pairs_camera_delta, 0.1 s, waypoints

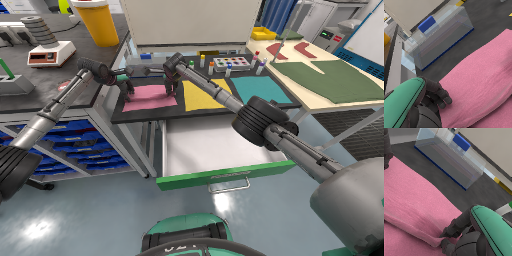R -116 -176 655, -7 63 77, -25 -76 60, 0, tips 17 47 121, 22 57 127, 4 64 124, -12 55 122, -28 87 110. L -306 -160 634, 3 60 80, 6 79 -60, 46, tips 15 -16 124, 21 -77 125, 4 -78 125, -12 -78 121, -27 -80 109. Base. Head -8 42. Camera 1249, 2 -62 -78

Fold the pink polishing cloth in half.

R: position x=+0 y=+1 z=+0 rotation rx=+0.3 ry=-0.1 rz=-0.9 thumb thumb_x=+4 thumb_y=+30 thumb_z=-19 index index_x=-4 index_y=-31 index_z=-15 middle middle_x=+0 middle_y=-7 middle_z=-2 ring ring_x=+0 ring_y=+0 ring_z=+0 little little_x=+0 little_y=+1 little_z=+0 | L: position x=-1 y=+3 z=+3 rotation rx=+0.0 ry=+0.0 rz=+0.2 thumb thumb_x=+0 thumb_y=+1 thumb_z=+0 index index_x=+0 index_y=+0 index_z=+0 middle middle_x=+0 middle_y=+0 middle_z=+0 ring ring_x=+0 ring_y=+0 ring_z=+0 little little_x=-1 little_y=+0 little_z=+0 | base forward=+0 left=+0 turn_left=+0.0 | head pan=+0.1 tilt=+0.3
